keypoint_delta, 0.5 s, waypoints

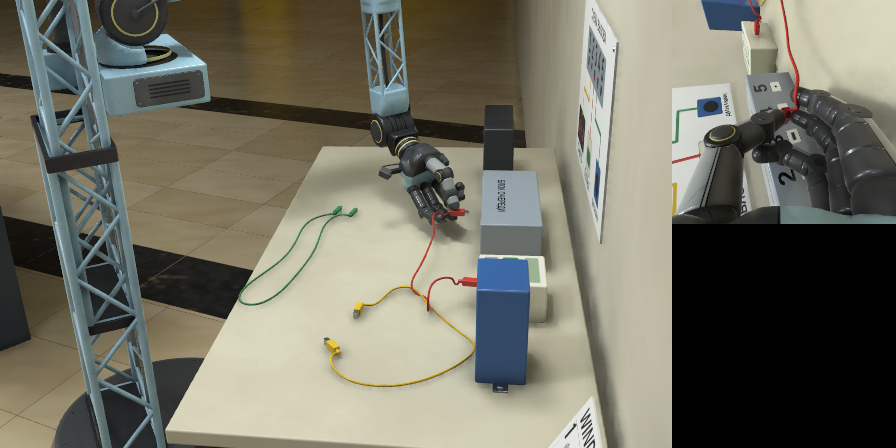R 209 722 1674, 39 38 -84, -12 92 37, 5, tips 0 -10 173, 30 15 179, 0 18 179, -30 -25 143. Base. Camera 1579, -2 41 91, 100 5 0

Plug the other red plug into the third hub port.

R522522516500504502501495499t500520489i500499500m500473488r500500500 B500500500
